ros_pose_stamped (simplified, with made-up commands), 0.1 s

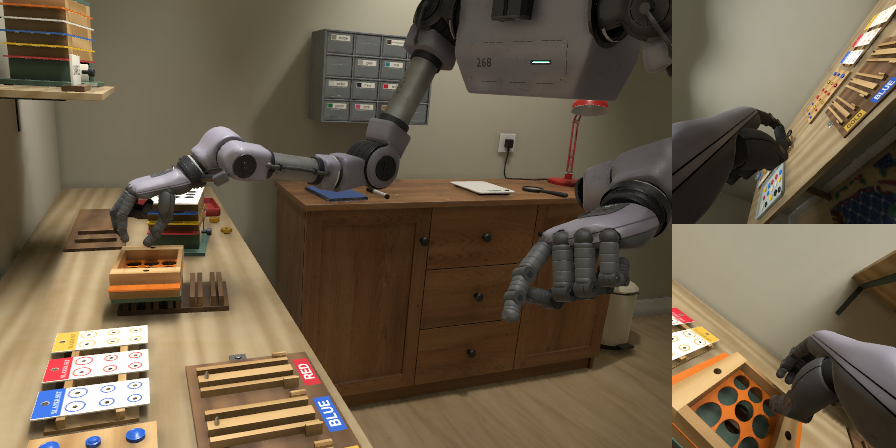R 671 -307 115, 31 -3 -95, 93 -19 31, 24, tips 15 28 124, 22 67 125, 5 67 125, -11 40 66, -27 38 59. L 471 388 185, 43 30 -85, -90 25 -36, 0, tips 32 -78 94, 26 -110 121, 5 -40 64, -11 -38 59, -27 -36 54. Base. Camera 927 622 396, -58 -77 -26, -81 59 5
right_pose: {position: {x: 0.6705, y: -0.3068, z: 0.1153}, orientation: {x: 0.762, y: 0.628, z: 0.114, w: 0.112}}
right_gripper: {position: 0.0241}
right_thumb: {thumb_x: 0.0149, thumb_y: 0.0275, thumb_z: 0.1245}
right_index: {index_x: 0.0222, index_y: 0.0666, index_z: 0.1252}
right_middle: {middle_x: 0.0050, middle_y: 0.0666, middle_z: 0.1250}
right_ring: {ring_x: -0.0113, ring_y: 0.0401, ring_z: 0.0658}
right_little: {little_x: -0.0271, little_y: 0.0378, little_z: 0.0592}
left_pose: {position: {x: 0.4714, y: 0.3877, z: 0.1851}, orientation: {x: -0.610, y: 0.745, z: -0.020, w: 0.270}}
left_gripper: {position: 0.0000}
left_thumb: {thumb_x: 0.0324, thumb_y: -0.0782, thumb_z: 0.0940}
left_index: {index_x: 0.0265, index_y: -0.1101, index_z: 0.1212}
left_middle: {middle_x: 0.0050, middle_y: -0.0401, middle_z: 0.0642}
left_ring: {ring_x: -0.0112, ring_y: -0.0377, ring_z: 0.0589}
left_little: {little_x: -0.0268, little_y: -0.0360, little_z: 0.0544}
base: {forward: 0.0000, left: 0.0000, turn_left: 0.000}

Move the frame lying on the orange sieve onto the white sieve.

right_pose: {position: {x: 0.6914, y: -0.3012, z: 0.1152}, orientation: {x: 0.790, y: 0.608, z: 0.062, w: 0.057}}
right_gripper: {position: 0.0242}
right_thumb: {thumb_x: 0.0150, thumb_y: 0.0274, thumb_z: 0.1245}
right_index: {index_x: 0.0227, index_y: 0.0666, index_z: 0.1252}
right_middle: {middle_x: 0.0050, middle_y: 0.0663, middle_z: 0.1250}
right_ring: {ring_x: -0.0116, ring_y: 0.0409, ring_z: 0.0650}
right_little: {little_x: -0.0271, little_y: 0.0378, little_z: 0.0593}
left_pose: {position: {x: 0.4717, y: 0.3875, z: 0.1851}, orientation: {x: -0.610, y: 0.745, z: -0.021, w: 0.269}}
left_thumb: {thumb_x: 0.0323, thumb_y: -0.0782, thumb_z: 0.0940}
left_index: {index_x: 0.0267, index_y: -0.1096, index_z: 0.1210}
left_middle: {middle_x: 0.0050, middle_y: -0.0399, middle_z: 0.0650}
left_ring: {ring_x: -0.0108, ring_y: -0.0377, ring_z: 0.0589}
left_little: {little_x: -0.0269, little_y: -0.0360, little_z: 0.0543}
base: {forward: 0.0001, left: -0.0002, turn_left: 0.000}
